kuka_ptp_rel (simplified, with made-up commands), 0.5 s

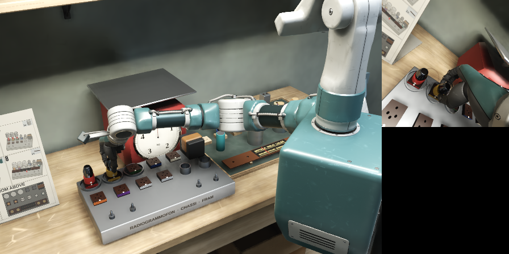R joints 69 21 -69 76 30 -90 78, 687 -73 96, 2 0 -100, 87 -50 1, 23, tips 16 25 125, 25 65 126, 6 62 126, -10 43 56, -22 41 51. Torso joints 726. Base. Camera -49 640 779, 46 -74 -49, -86 -52 -3

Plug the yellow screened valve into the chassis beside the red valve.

PTP_REL {A1 0.00, A2 0.04, A3 0.00, A4 0.13, A5 0.00, A6 -0.06, A7 0.05}
GRIP(42.6)
SET_thumb({thumb_x -0.3, thumb_y -10.7, thumb_z 0.2})
SET_index({index_x 0.0, index_y 9.4, index_z 0.1})
SET_middle({middle_x -0.1, middle_y 11.5, middle_z -0.1})
SET_ring({ring_x 0.4, ring_y -0.1, ring_z 3.9})
SET_little({little_x 0.5, little_y -2.1, little_z 4.2})
